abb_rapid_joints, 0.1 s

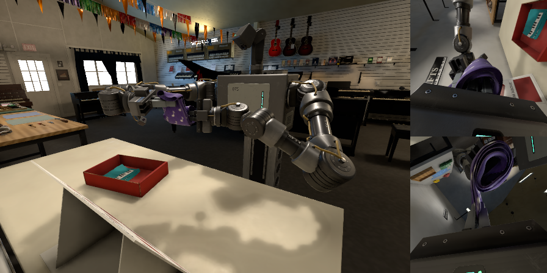R joints 90 26 -84 68 -17 77 93, 569 -38 1176, -50 87 0, -84 -48 26, 4. L joints 57 23 -54 124 -25 -34 150, 525 -68 1121, 50 -87 -1, 21 12 -97, 4. Torso joints 684. Base. Camera 980 424 1254, -74 -60 -30, -62 78 -2
T_ROB_R: MoveAbsJ [89.9,26.4,-83.9,68.4,-17.0,77.4,93.4], vmax, fine, tool0;
T_ROB_R: g_MoveTo 3.9;
T_ROB_L: MoveAbsJ [57.3,23.1,-53.8,123.7,-25.3,-33.9,150.0], vmax, fine, tool0;
T_ROB_L: g_MoveTo 4.0;
Set_torso [683.8];
Set_base [0.0,0.0,0.0];

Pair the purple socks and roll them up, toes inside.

T_ROB_R: MoveAbsJ [89.8,28.5,-84.0,71.8,-13.5,76.0,87.3], vmax, fine, tool0;
T_ROB_R: g_MoveTo 0.0;
T_ROB_L: MoveAbsJ [57.2,23.2,-54.0,123.6,-24.8,-33.8,145.4], vmax, fine, tool0;
T_ROB_L: g_MoveTo 0.0;
